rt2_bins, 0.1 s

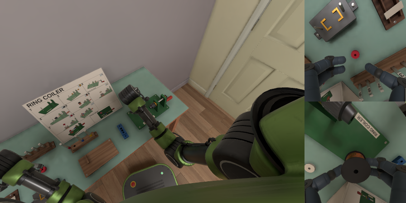R 523 -58 76, -3 1 -100, -91 42 3, 41, tips 0 -30 129, 12 28 130, -12 29 130. L 343 512 79, 0 0 -100, 35 94 0, 40, tips 0 29 129, 12 -28 130, -12 -28 131. Base. Camera 99 -21 792, 51 -17 -84, -32 -95 0

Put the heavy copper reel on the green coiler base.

0 128 128 126 128 128 128 202 128 128 128 128 128 128 128 128 128 128 128 128 128 128 128 174 128 128 128 128 128 128 128 128 128 128 128 128
